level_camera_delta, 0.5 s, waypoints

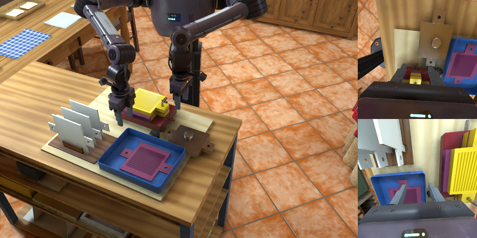R -226 913 1031, 0 100 -1, 46 1 89, 58. L -2 894 1105, 0 100 0, -45 0 -89, 58. Base. Camera 1052, -1 67 75, 100 2 0

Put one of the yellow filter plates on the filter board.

R487479624501500500500 L418497541500500500500 B500500500
